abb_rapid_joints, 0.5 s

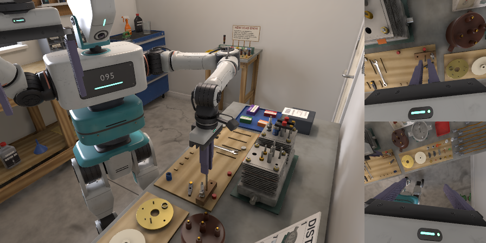R joints 151 28 -121 75 -41 107 -140, 420 -200 461, 0 0 -100, 0 -100 0, 128. L joints 96 36 -95 94 -85 88 -98, 489 167 131, 0 0 -100, 41 -91 0, 16. Torso joints 388. Base. Camera 953 -206 652, -73 46 -50, 55 83 -5
T_ROB_R: MoveAbsJ [151.4,27.7,-121.5,75.0,-40.6,107.1,-140.3], vmax, fine, tool0;
T_ROB_R: g_MoveTo 128.0;
T_ROB_L: MoveAbsJ [95.8,36.2,-94.9,93.8,-85.3,88.4,-98.5], vmax, fine, tool0;
T_ROB_L: g_MoveTo 15.7;
Set_torso [388.4];
Set_base [0.0,0.0,0.0];

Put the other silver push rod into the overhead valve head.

T_ROB_L: MoveAbsJ [94.5,36.3,-95.3,93.8,-86.4,87.1,-98.6], vmax, fine, tool0;
